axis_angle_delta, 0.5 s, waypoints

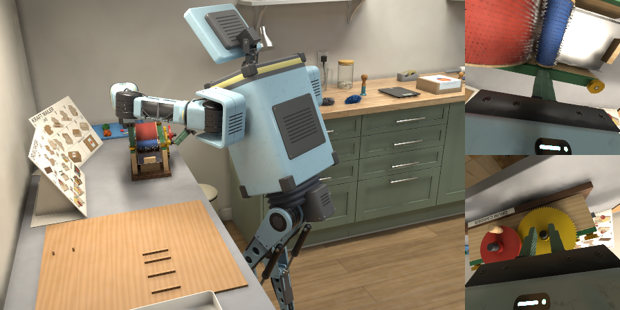R 495 54 930, 38 64 -67, -81 58 9, 24. L 614 218 963, 1 0 -100, -81 59 -1, 0. Base. Camera -1038 1351 1620, 63 -69 -36, -74 -67 -4

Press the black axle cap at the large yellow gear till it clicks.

right position: 0.8 1.0 -0.1; rotation: -0.27 0.96 0.08 0.1
left position: 0.0 0.2 -1.0; rotation: 0.72 0.69 0.12 0.2; gripper: 0.0
base: 0.0 0.0 0.0
